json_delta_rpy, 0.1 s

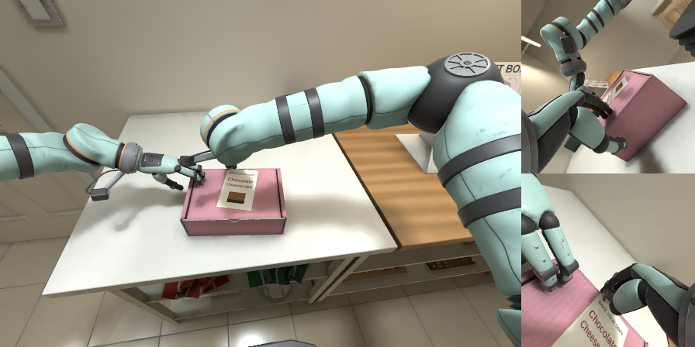R 535 2 942, 0 1 -100, 100 -6 0, 0, tips 15 46 96, 18 52 104, 4 50 103. L 506 102 933, 7 -43 -90, 9 90 -43, 45, tips 13 -11 104, 18 -69 106, 5 -68 105. Base. Head -8 38. Camera 170 -11 1322, 66 -11 -74, -14 -99 3

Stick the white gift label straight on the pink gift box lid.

{"right": {"position": {"x": -0.2, "y": 0.0, "z": 0.4}, "rotation": {"roll": -0.1, "pitch": -2.0, "yaw": 0.2}, "thumb": {"thumb_x": -1.1, "thumb_y": -10.5, "thumb_z": 3.8}, "index": {"index_x": 0.5, "index_y": 8.2, "index_z": 3.4}, "middle": {"middle_x": -0.1, "middle_y": 4.6, "middle_z": 2.0}}, "left": {"position": {"x": -0.6, "y": 0.1, "z": 0.3}, "grip": 0.37}}
